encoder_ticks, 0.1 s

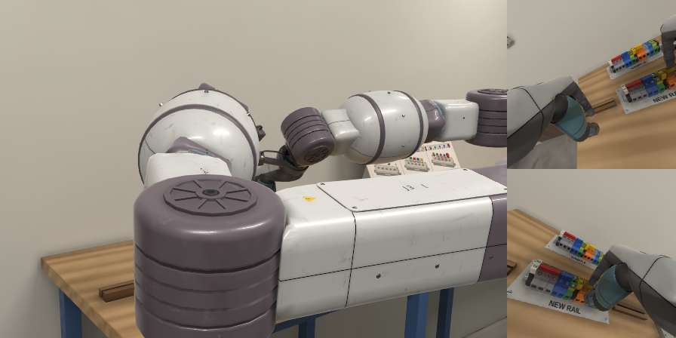R joints 128 -2 -93 88 50 -87 93, 751 298 88, 10 1 -99, 99 -2 10, 6, tips 22 39 153, 24 77 154, 9 54 92. L joints 28 88 15 120 65 -73 51, 643 521 128, 0 -1 -100, -95 -33 0, 7, tips 21 -38 153, 24 -78 155, 9 -54 93. Torso joints 292. Camera -262 860 451, 86 -46 -20, -47 -88 2
3506,2029,985,3045,2616,1054,3106,6,22,39,153,24,77,154,9,54,92,2366,3050,2222,3408,2782,1220,2628,7,21,-38,153,24,-78,155,9,-54,93,292

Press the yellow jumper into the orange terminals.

3494,2025,978,3034,2621,1061,3100,7,22,39,153,24,78,154,9,54,92,2363,3062,2216,3402,2788,1232,2631,7,22,-38,153,24,-77,155,9,-54,93,291
